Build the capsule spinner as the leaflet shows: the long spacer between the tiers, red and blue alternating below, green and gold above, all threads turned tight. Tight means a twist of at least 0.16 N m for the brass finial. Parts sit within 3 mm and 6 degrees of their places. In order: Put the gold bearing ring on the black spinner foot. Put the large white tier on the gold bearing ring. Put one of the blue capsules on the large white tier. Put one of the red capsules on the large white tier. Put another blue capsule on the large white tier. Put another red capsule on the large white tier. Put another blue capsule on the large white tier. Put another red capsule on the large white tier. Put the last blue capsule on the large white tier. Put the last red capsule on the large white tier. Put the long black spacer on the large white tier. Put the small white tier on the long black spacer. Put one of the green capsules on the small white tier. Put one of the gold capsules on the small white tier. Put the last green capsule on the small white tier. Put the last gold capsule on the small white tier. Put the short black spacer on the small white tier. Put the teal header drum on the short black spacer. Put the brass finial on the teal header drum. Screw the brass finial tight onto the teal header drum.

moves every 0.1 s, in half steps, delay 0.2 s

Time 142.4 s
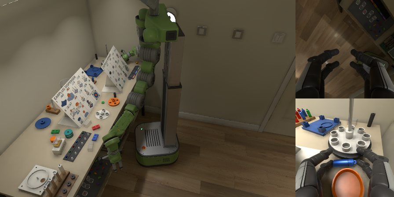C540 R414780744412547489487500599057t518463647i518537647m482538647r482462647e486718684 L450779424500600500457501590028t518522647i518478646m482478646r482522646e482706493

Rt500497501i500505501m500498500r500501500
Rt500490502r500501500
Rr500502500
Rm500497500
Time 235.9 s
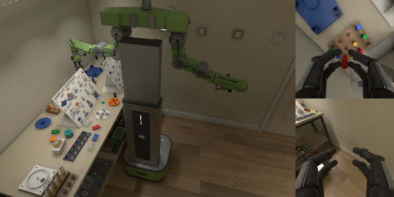C540 R647748588469554578593500537040t518472647i518528646m482528646r482472647e596691556 L342745656500600500554501416014t518515647i518485646m482484647r482516647e410680618

L512486499500512500500
L522474501500518500500m500503498
L530466503501526498500
L534462502499530497500m500504498
L532464502498528499500r500496499
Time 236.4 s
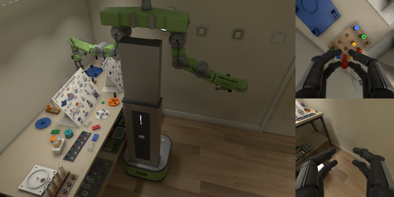C540 R647748588469554578593500537040t518472647i518528646m482528646r482472647e596691556 L345742656499600500546501411014t518515647i518485646m482484647r482516647e413680617

L526472501500522500500m500504499
L517482501501516498500
L507490499
hold
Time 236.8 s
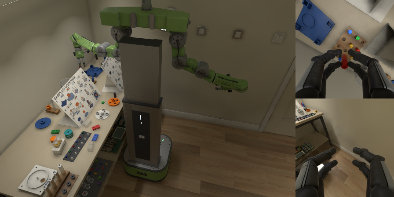C540 R647748588469554578593500537040t518472647i518528646m482528646r482472647e596691556 L351735657499600500529501404014t518515647i518485646m482484646r482516647e417679616

hold
hold
L500500500
Lm500505499r500495499
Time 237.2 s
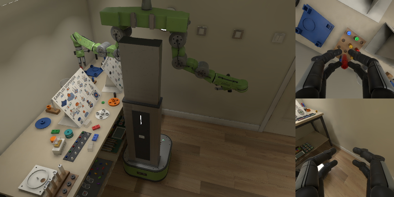C540 R647748588469554578593500537040t518472647i518528646m482528646r482472647e596691556 L352735656500600500527500404014t518515647i518485646m482484646r482516647e417679616

B506499498
B517497494
Lm500505499 B530495490
B540493487
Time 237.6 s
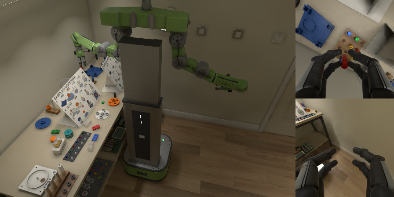C540 R648748588469553579593499537040t518472647i518528646m482528646r482472647e597691558 L353735659501600501526501404014t518515647i518485646m482484647r482515647e418679619

B549491484
B554490481
B557490480
B556490481
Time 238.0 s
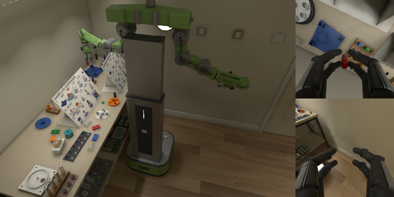C540 R658748600473554580595500532040t518472647i518528646m482528646r482472647e605691571 L367735684501600500522500402014t518515647i518485646m482484647r482515647e429679640

B553491483
Lm500505498r500495498 B546492484
B537493487
B526495491
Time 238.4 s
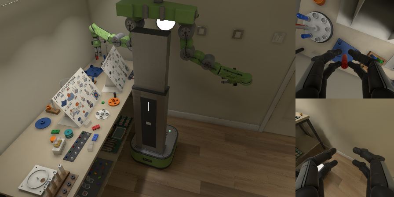C540 R670748612477554581596500527040t518472647i518528646m482528646r482472647e615691585 L383735711500600500517500401014t518515647i518485646m482484647r482515647e443679664

B514498495
hold
hold
hold
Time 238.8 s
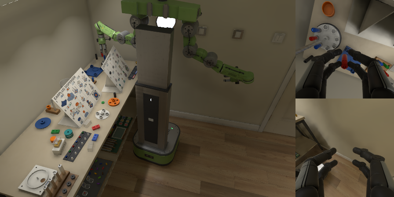C540 R674749616478554581597500526040t518472647i518528646m482528646r482472647e619690589 L389735720500600500515500401014t518515647i518485646m482484647r482515647e448679671

Lr500495498
hold
hold
hold
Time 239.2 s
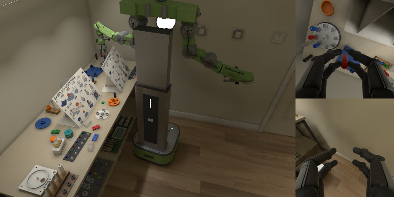C540 R673748615478554582597500526040t518472647i518528646m482528646r482472647e619691589 L388735719501600500515500401014t518515647i518485646m482484647r482515647e448679671

hold
hold
Lm500506498
hold
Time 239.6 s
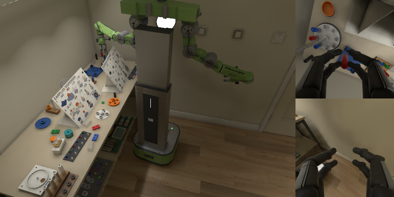C540 R674748615478554582597500526040t518472647i518528646m482528646r482472647e619691589 L389735719500600500515500401014t518515647i518485646m482484647r482515647e448679671

hold
L501498503r500495498
L508490509500502500500
L515476518500504500500
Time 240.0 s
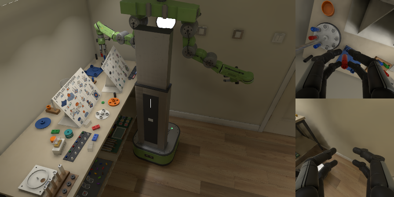C540 R673748615478554582597500526040t518472647i518528646m482528646r482472647e619691589 L389735719500600500515500401014t518515647i518485646m482485647r482515647e448679671

L527458534500506500500
L537444548500508500500
L544436554500510500500m500506497
L545438556500512500500
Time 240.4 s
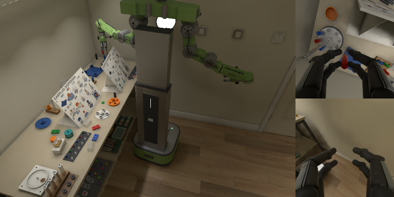C540 R673748615478554582597500526040t518472647i518528646m482528646r482472647e619691589 L394727726500600500511500401014t518515647i518485646m482485647r482515646e450675674

L543456556500512500500
L541482551501510498500m500505498
L534522544501510498500
L530556539500510500500
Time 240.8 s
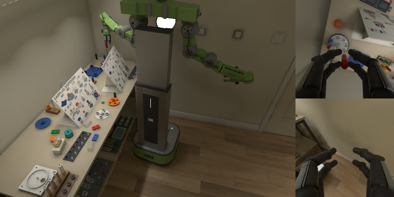C540 R674748615478554582597500526040t518472647i518528646m482528646r482472647e619691589 L403718737500600500503500400014t518515647i518485646m482485646r482516647e452669680

L524580531500510500500m500505499
L517586524502510501500
L512592516502512501500r500494498
L508594509502512501500
